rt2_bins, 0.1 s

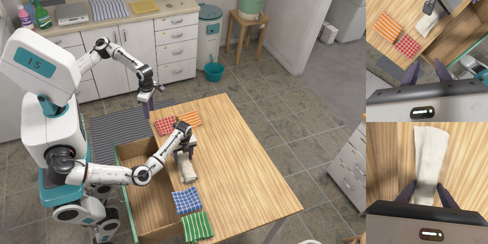R 582 -124 817, 0 0 -100, 100 0 0, 72. L 464 69 1032, 0 0 -100, -60 -80 0, 51. Base. Camera 290 -924 2077, 23 63 -75, 94 -33 1

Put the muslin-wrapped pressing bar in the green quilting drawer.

0 128 128 128 128 128 128 128 128 128 128 128 128 128 153 128 128 128
